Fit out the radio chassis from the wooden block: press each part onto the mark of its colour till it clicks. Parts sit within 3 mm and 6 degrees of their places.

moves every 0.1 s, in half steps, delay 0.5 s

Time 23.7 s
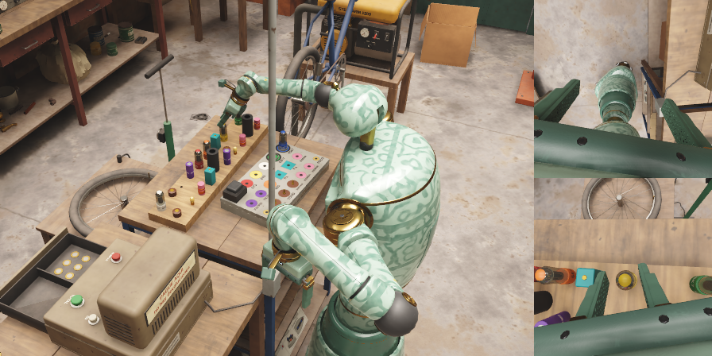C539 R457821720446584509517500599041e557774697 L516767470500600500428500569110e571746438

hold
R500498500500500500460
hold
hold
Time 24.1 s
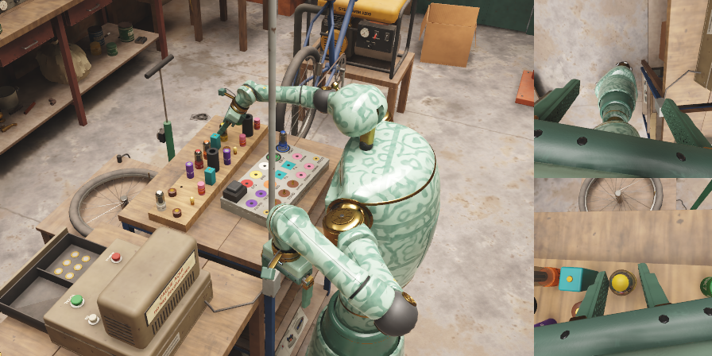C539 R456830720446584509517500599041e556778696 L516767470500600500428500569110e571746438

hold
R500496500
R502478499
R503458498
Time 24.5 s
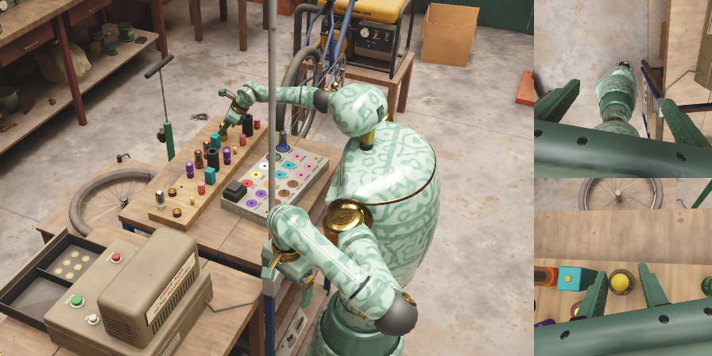C539 R456830720446584509517500599029e556778696 L516767470500600500428500569110e571746438

R505436491
R513426480500498500500
R526440452500494500500
R542464427499490498500
R550480414499488498500
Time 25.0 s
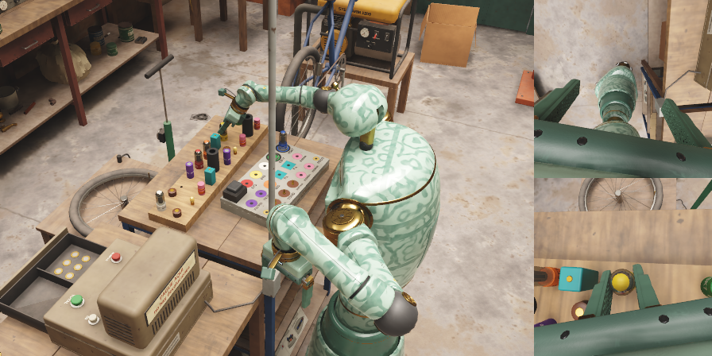C539 R456829720446584509517500599028e556777696 L516767470500600500428500569110e571746438

R552488410499488498500
R550492408499488498500
R550496408499488498500
R550498408499488498500
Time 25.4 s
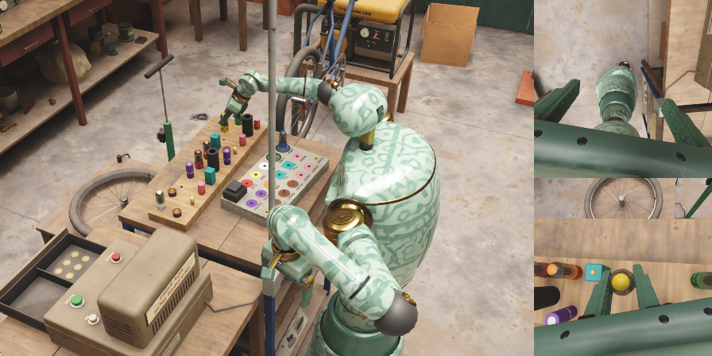C539 R459815716446584509516500599028e561771699 L516767470500600500428500569110e571746438

R550500408499488498500
R550502408497488500500
R550506408498488501500
R548512412500488500500
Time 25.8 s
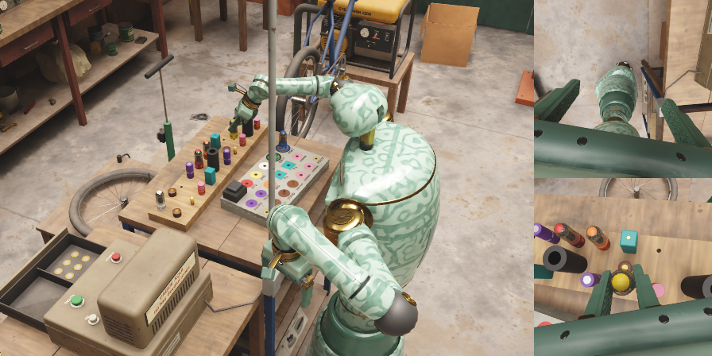C539 R470812695446584504507500600028e573770704 L516767470500600500428500569110e571746438

R543516421499490498500
R532520440499492498500
R522522460
R511514481
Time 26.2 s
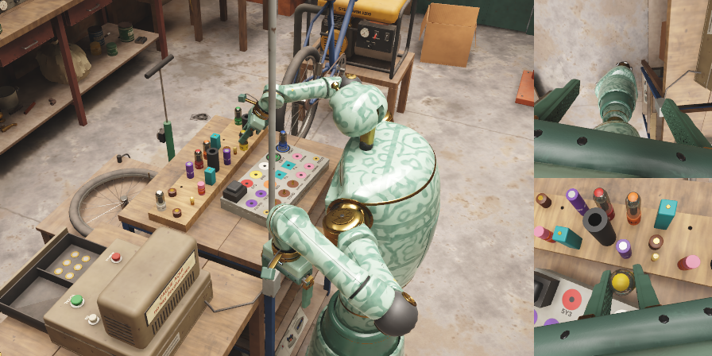C539 R479811678445584500500500600028e578770704 L516767470500600500428500569110e571746438

hold
hold
hold
R499522498
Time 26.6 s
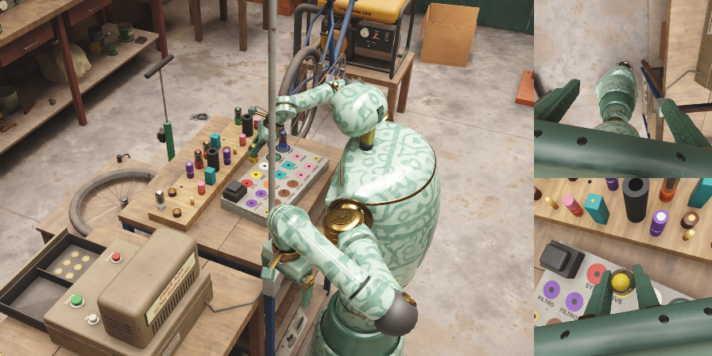C539 R489815662446584496492500600028e580771705 L516767470500600500428500569110e571746438

R500542497e499508498
R499546498
R500536500
R502522499
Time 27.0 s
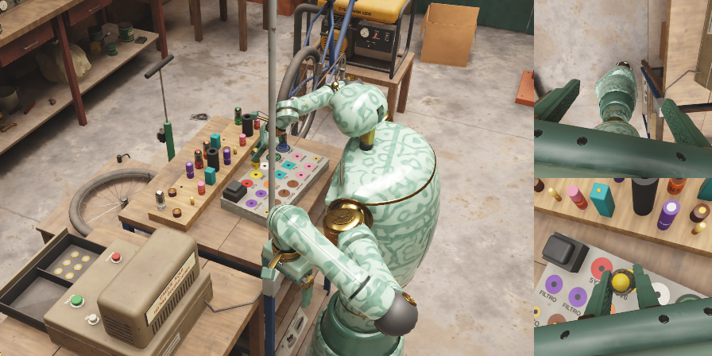C539 R490816660446584495492500600028e580772704 L516767470500600500428500569110e571746438

hold
R501512502
hold
R500514500
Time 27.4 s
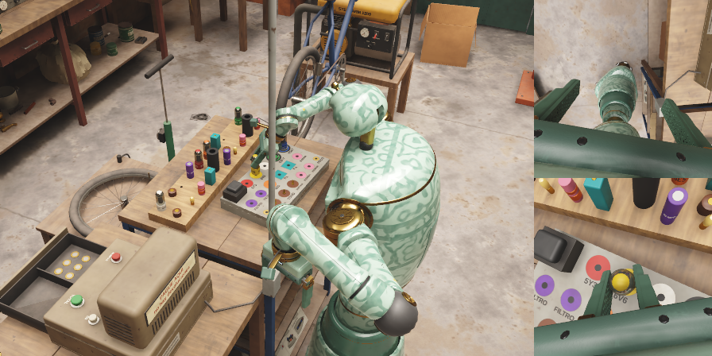C539 R489824660445584495492500600028e579774704 L516767470500600500428500569110e571746438

R500522500
R497530500
R496534501
R496534501
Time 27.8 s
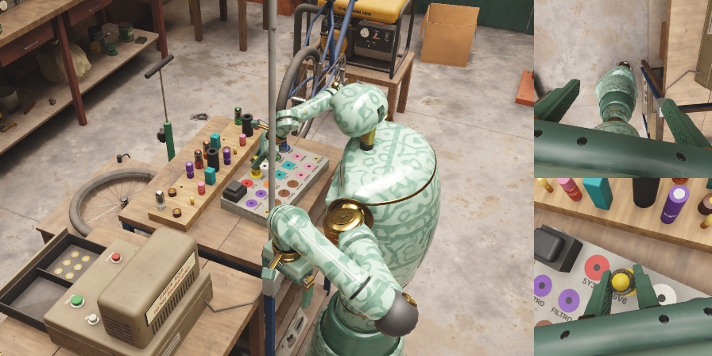C539 R489824660445583495492500600028e580774704 L516767470500600500428500569110e571746438

R497522500
R500514500
hold
hold
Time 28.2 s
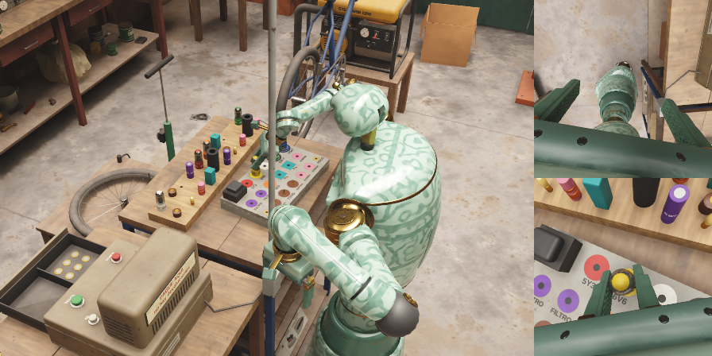C539 R489826660445583496492500600028e579775704 L517767470500600500428500569110e571746438

hold
R500504500
R502496499
R502494499
